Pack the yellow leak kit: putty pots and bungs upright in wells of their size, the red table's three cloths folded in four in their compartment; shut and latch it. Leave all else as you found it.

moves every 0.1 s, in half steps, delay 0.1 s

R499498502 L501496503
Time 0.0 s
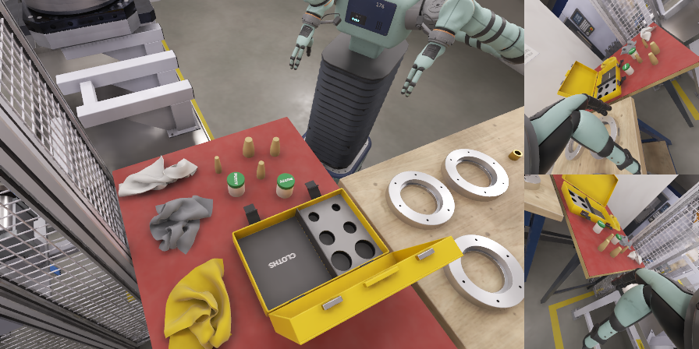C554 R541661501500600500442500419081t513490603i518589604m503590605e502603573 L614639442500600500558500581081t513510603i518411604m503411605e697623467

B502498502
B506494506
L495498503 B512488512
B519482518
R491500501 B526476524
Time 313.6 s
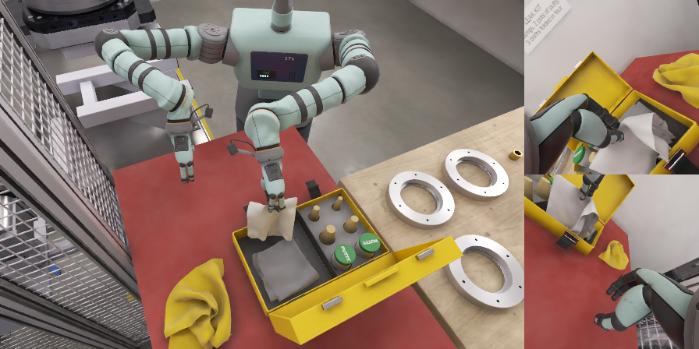C554 R456670381500600500509500400034t513516605i518563605m503563605e399623456 L509662350504598480466520592000t512470605i518459605m502459606e565615419

L498526514
L509530492
L516524476497500501500
L519514468495502503500
L522510465493502502500
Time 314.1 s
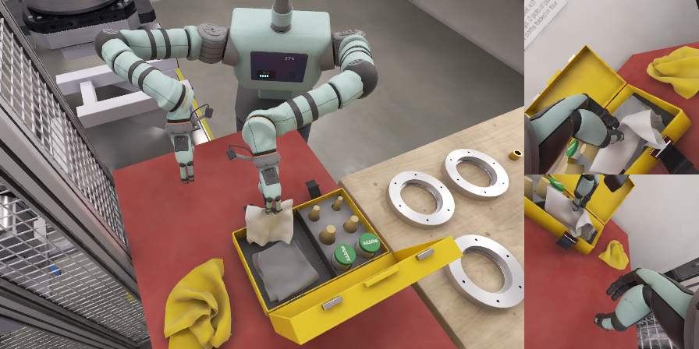C554 R456670381500600500509500400034t513516605i518563605m503563605e399623455 L510669349503598479466520592000t512470605i518459605m502459606e566620418

L522508465493500502500
L521512467493500502500
L519516468491500501500
L518520470492500499500
L518520470494502500500
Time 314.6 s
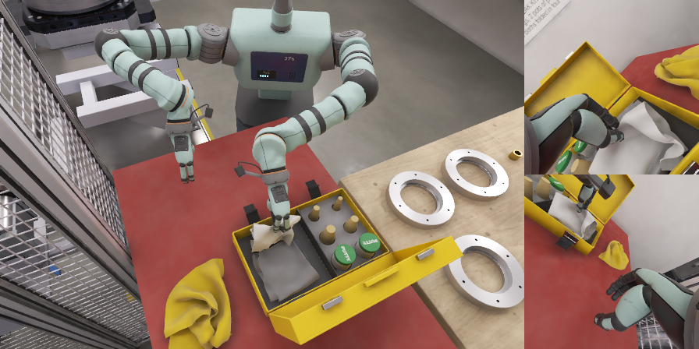C554 R456670381500600500509500400034t513516605i518563605m503563605e399623456 L515673338502596474466525591000t512470605i518459605m502459606e566626416

L518522470494502500500
L518522470492500499500
L520522471492500499500
L520520471493500502500
L517520472493502502500
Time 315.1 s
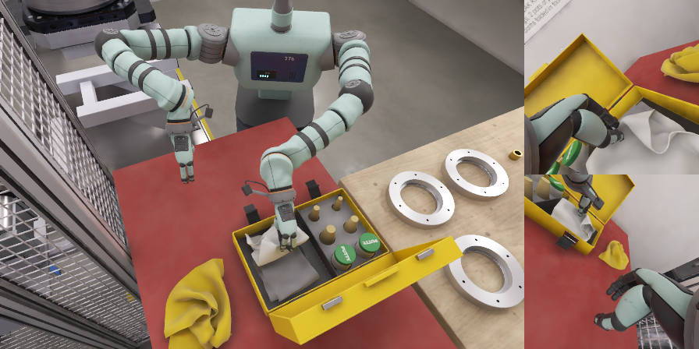C554 R456670381500600500509500400034t513516605i518563605m503563605e399623456 L519680329502595468467531589000t512470605i518459605m502459606e565633415

L517520472492502499500
L520522471492500499500
L518520470492500499500
L516518476492500499500
L512512481494500500500
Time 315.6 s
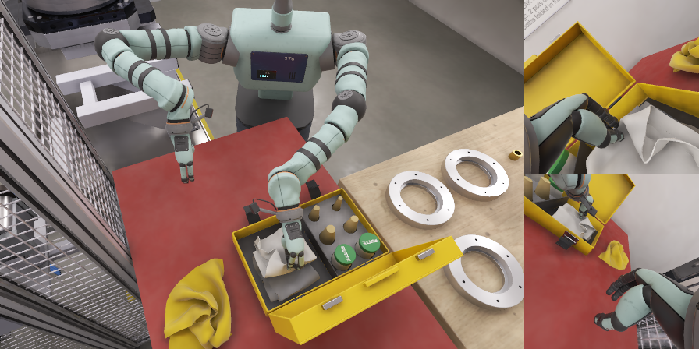C554 R456670381500600500509500400034t513516605i518563605m503563605e399623456 L523687320502593462468536588000t512470605i518459605m502459606e561641415

L512508487496500501500
L509504492
L507502498498500499500
L505500504498500499500
Lm503510494
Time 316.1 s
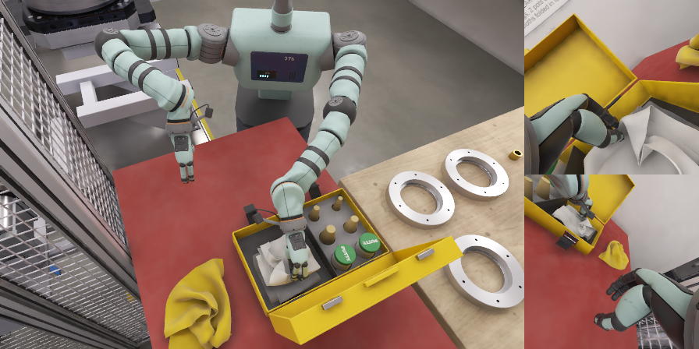C554 R456670381500600500509500400034t513516605i518563605m503563605e399623456 L525689316502592460468538587000t512470605i518459605m501459606e558645416

hold
hold
hold
L504494508
hold
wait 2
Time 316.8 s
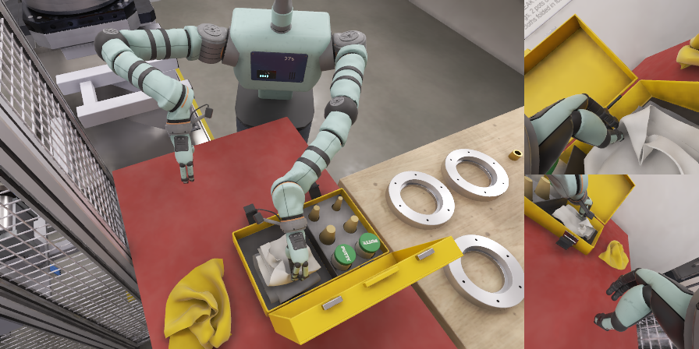C554 R456670381500600500509500400034t513516605i518563605m503563605e399623456 L525689316502592460468539586000t512470605i518459605m502459606e559644416

L502494507i497518491
Lt503478491i498510495m502504497
L504494506t501497498i500493500m501491500
L504494506t501512500i500482501m500480501
Lt502516500i503479500m501479500
L504494506t501518500i502481499m501484499
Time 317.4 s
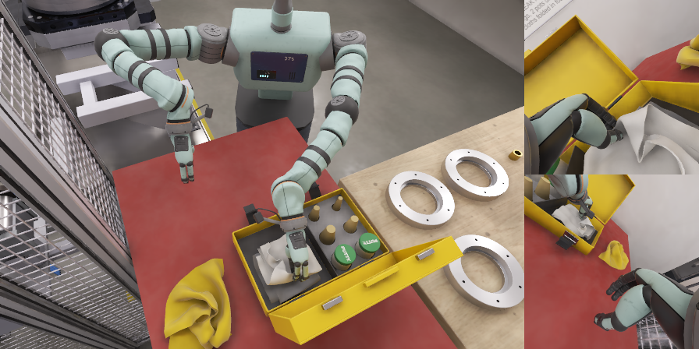C554 R456670381500600500509500400034t513516605i518563605m503563605e399623456 L525688316502592460468539587013t513473604i517449606m502447606e560644416

L505492504t500509500i501491499m501493499
L503492505t500503500i500497500
L502490507
L502486507
L504472508
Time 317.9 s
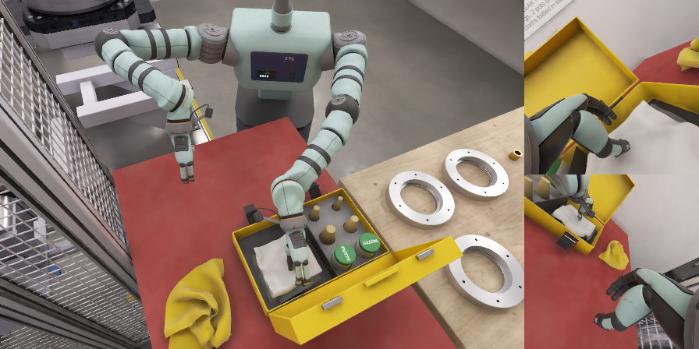C554 R456670381500600500509500400034t513516605i518563605m503563605e399623456 L525687316502592460468539586037t513486605i518436605m503436605e560643415

L503460511e509472499
L503460524505502504500
L502464539510502507500
L504472547513502511500
L503478551515504511500
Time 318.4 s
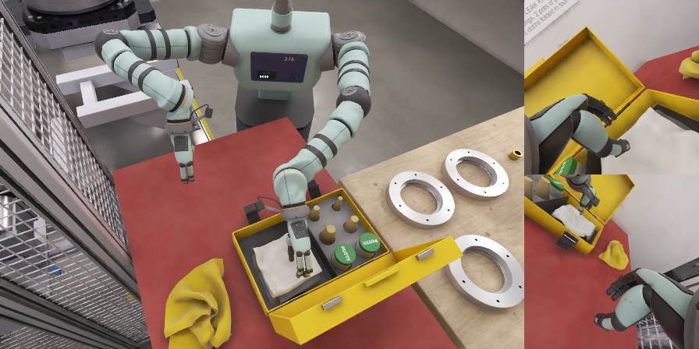C554 R456670381500600500509500400034t513516605i518563605m503563605e399623456 L525679322498593464468534588037t513485605i518436605m503436605e570632414

L502482547514504509500
L502486539513502506500
L502490528511502506500
L500490521507502504500
L502492513503500503500
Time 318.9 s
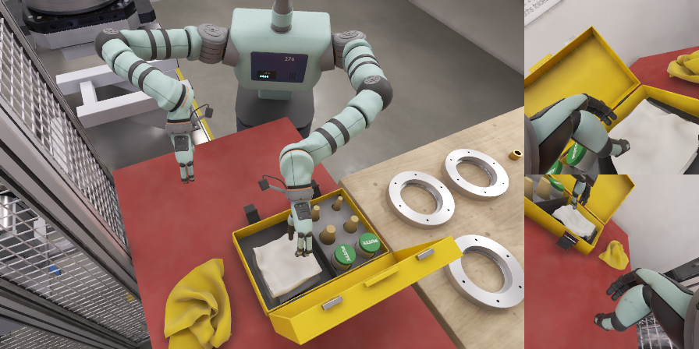C554 R456670381500600500509500400034t513516605i518563605m503563605e399623456 L525676332491596474468522592037t513485605i518436605m503436605e578626415

hold
hold
L501498503
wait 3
L502498501
hold
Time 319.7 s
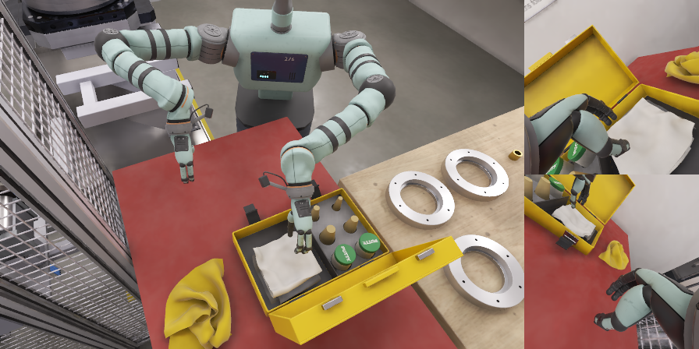C554 R456670381500600500509500400034t513516605i518563605m503563605e399623456 L525675333490596475468521592037t513485605i518436605m503436605e578626415

hold
hold
R504498489496500499500 L500488515503502499500t500497500i500501500
R505500472492500498500 L493480529505506497500t500492499i500505499m500502500e503480505
R506500456488500498500 L488472544507510498500t500497500i500501500m500501500
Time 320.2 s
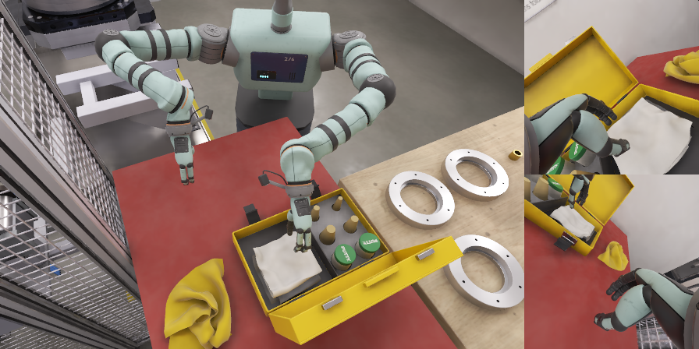C554 R456670377501600497509497400034t513516605i518563605m503563605e400624454 L524674335491597477470520593034t513483605i518437605m503436605e578624416

R506502443485498500500 L485466554511512497500t500493499i500505500m500503500
R507502431482498498500 L481462565512514495500t500502500i500499500m500501500
R508504423479498500500 L481464574512518495500
R508504421477500499500 L481476578512524495500
R508504421478500497500 L483488581510528495500
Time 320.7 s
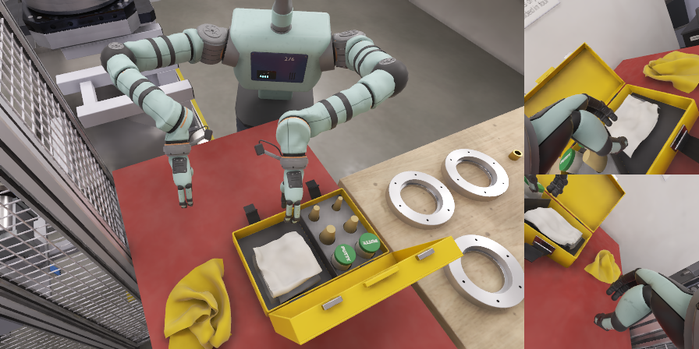C554 R457672357502598482510482402034t513516605i518563605m503563605e405630445 L518666353492599487486512598031t513482604i518438605m503438605e584615419

R508504421478498497500 L486498577508530494500
R508504421477498499500 L486506575506530494500
R508506421477500499500 L485510573506530496500e521492507
R507504420475500498500 L485510573506530496500
R507504420475498498500 L487510574506532494500
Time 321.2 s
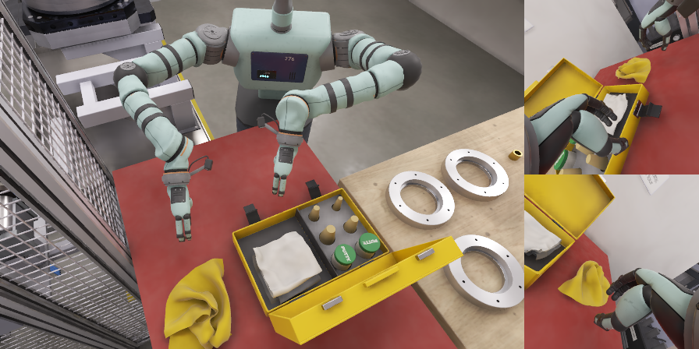C554 R459674334505593464511463408034t513516605i518563605m503563605e415638435 L514668373495600493514507599032t513482604i518438605m503438605e591612421

R508510423478498497500 L487512574506532494500
R506526428484500499500 L487512574506530496500
R506542437487500500500 L486510571506530496500
R504546453 L488508563506528496500
R502544469 L489506553503522497500
